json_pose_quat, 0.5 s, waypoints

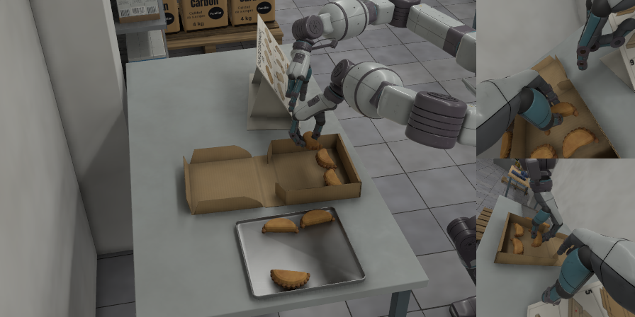R 712 -363 143, 13 19 -97, 53 82 22, 67, tips 21 -1 153, 22 118 154, 9 54 93. L 720 -198 104, 0 1 -100, -100 6 0, 18, tips 22 -38 154, 30 -77 155, 6 -76 155. Base. Camera 1153 1310 1195, -11 -79 -60, -98 17 -5
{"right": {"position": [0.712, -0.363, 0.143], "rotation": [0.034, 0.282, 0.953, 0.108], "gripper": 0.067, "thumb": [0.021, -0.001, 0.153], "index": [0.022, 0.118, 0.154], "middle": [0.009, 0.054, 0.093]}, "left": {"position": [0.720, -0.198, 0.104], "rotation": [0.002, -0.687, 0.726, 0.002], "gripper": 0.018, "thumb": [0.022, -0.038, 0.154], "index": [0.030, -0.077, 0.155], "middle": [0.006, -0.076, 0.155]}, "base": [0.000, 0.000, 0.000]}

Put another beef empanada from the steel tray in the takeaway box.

{"right": {"thumb": [0.022, -0.002, 0.153]}, "left": {"position": [0.720, -0.197, 0.066], "gripper": 0.003, "thumb": [0.022, -0.042, 0.153], "index": [0.030, -0.074, 0.154], "middle": [0.006, -0.074, 0.154]}}
